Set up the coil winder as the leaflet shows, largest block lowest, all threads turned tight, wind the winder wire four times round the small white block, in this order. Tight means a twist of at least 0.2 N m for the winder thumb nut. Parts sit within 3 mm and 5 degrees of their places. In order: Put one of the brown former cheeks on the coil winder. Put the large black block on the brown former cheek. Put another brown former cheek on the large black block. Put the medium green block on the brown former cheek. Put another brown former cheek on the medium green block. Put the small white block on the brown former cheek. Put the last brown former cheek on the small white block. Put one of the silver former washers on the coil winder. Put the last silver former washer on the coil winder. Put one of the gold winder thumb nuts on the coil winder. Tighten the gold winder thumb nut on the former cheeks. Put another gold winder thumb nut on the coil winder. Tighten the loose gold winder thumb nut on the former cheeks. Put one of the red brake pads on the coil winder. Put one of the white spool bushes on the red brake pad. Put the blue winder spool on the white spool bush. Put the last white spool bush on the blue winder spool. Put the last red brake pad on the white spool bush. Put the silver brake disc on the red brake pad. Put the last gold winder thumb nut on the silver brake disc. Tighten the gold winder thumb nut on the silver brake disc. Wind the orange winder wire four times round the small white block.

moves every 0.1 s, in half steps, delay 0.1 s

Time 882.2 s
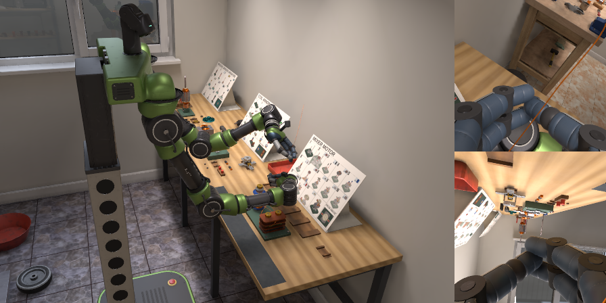C528 R559733632457531585416521450000t500502642i512504645m488504645e487711547 L568681585551550430432473432000t500503644i512495646m488494646e474696637

L508458476488500499500
L508450473488498499500
L509448475487498498500
L509444477486498498500
L507444483483498498500
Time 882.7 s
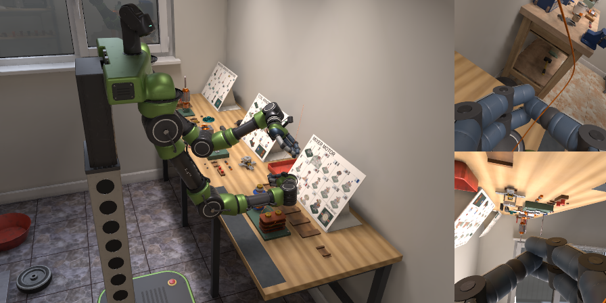C528 R559733632457531585416521450000t500502642i512504645m488504645e487711547 L570673580551545427432469434000t500503644i512495646m488494646e477694635

L505442488480500497500
L505442493479500495500t500495498i500504499m500504499
L505442497478500496500t500487493i500511495m500510495
L503442501478500496500t500480488i500517492m500516492
L501442506478500496500t500485491i500513493m500513494
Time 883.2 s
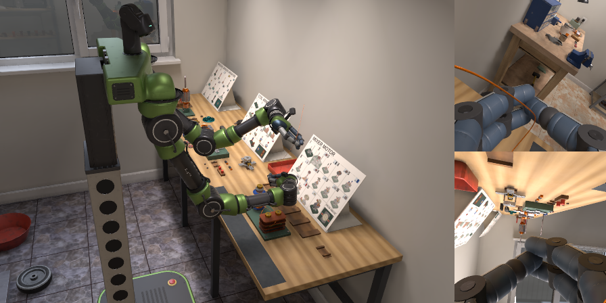C528 R559733632457531585416521450000t500502642i512504645m488504645e487711547 L572661577552534422432462438000t500502644i512496646m488495646e480691635

L499442512478500496500t500492495i500508496m500507497
L499442516476500497500t500499499i500502499m500502499
L498444522477502499500t500504501i500498500m500498500
L497446524477502499500t500501500i500499500m500499500
L494448528478502500500t500493496i500506497m500505497
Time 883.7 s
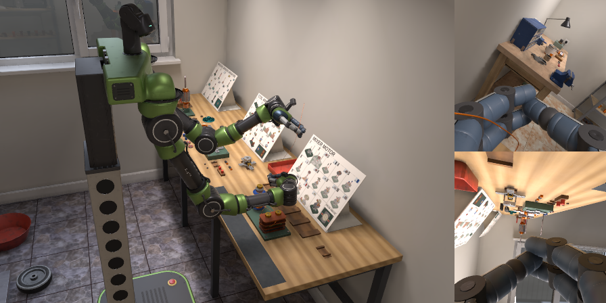C528 R559733632457531585416521450000t500502642i512504645m488504645e487711547 L573650579552520417431453445000t500502643i512496646m488495645e481690636

L493450531476502501500t500484491i500513493m500512494
L493452533476502501500t500481489i500516492m500515493
L493458531479502500500m500515493
L493466526484502499500
L494476519
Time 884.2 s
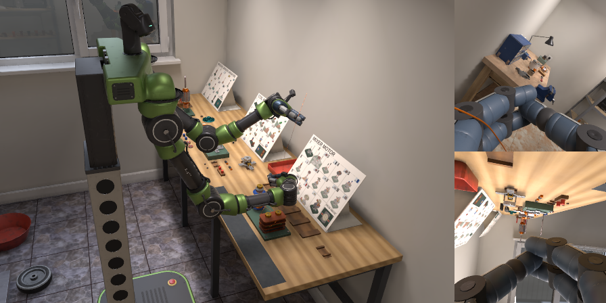C528 R559733632457531585416521450000t500502642i512504645m488504645e487711547 L572639585551507414430445454000t500499642i512497645m488496645e481689639

L496486509494500501500
hold
hold
hold
hold
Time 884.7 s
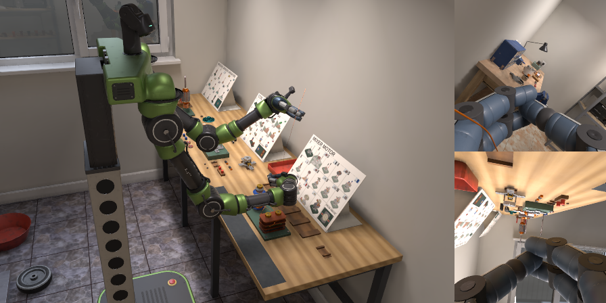C528 R559733632457531585416521450000t500502642i512504645m488504645e487711547 L572636587551503414431442457000t500499642i512497645m488497645e482689640

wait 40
R504508503496500500500 L496502500496502505500
R510518506492500502500 L496506500489504513500
R516530510488498502500 L495512498482508521500
R522538511484498504500 L495516498476510528500
R524544512481498503500 L493520499476512531500
R524546512480500504500 L493522499474512532500
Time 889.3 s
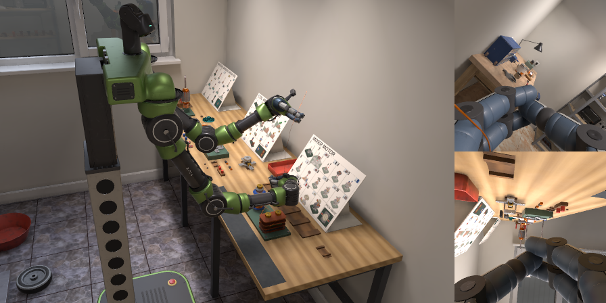C528 R562737633456535583416517448000t500502642i512504645m488504645e491709548 L572638587548501412435433464000t500499642i512497645m488497645e480691640

R523548513481500503500 L492528497476510531500
R523548513486500503500 L492534497476508533500
R522550511490502503500 L492536497479504534500
R523548509493504504500 L494540497481502537500
R522548504493504504500 L493540495481502537500
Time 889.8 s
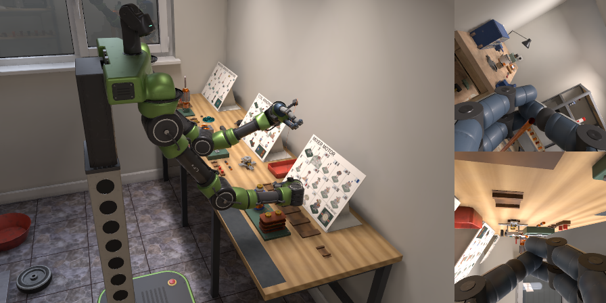C528 R567748635455542578416509447000t500502642i512504645m488504645e499704552 L570644586542497409451415481000t500499642i512497645m488497645e476695639

R527544499495504503500 L494536492480502540500
R530536489496504502500 L493526488482502539500
R534526480497506499500 L495514482482502539500
R535514468498506496500 L497500477485502535500
R534506462498508496500 L498488474485500531500
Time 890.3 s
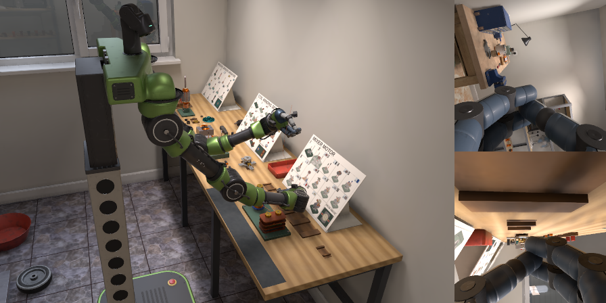C528 R573756635456543579414505449000t500502642i512504645m488504645e509696555 L570651584541496409476403493000t500499642i512497645m488497645e470700637

R534496457500506496500 L499480473485500528500
R532494454497506495500 L500478470487500527500
R531492452498506492500 L500480470489500522500
R529492453497508490500 L501482468491500518500
R529496451499508489500 L500486466494500514500
